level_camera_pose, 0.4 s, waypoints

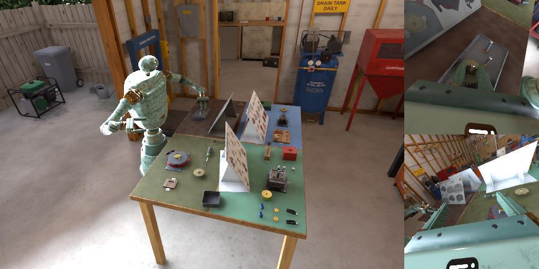R -446 866 1433, 98 7 18, 16 18 -97, 110. L -39 1105 2083, 7 56 -83, -100 -1 -9, 26. Base. Camera 1150, -3 56 83, 100 5 0
R388716608598507518516518403110 L490776771507556417400499491026 B500500500

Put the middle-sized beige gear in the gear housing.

R389716608 L490776771507556417400499491038
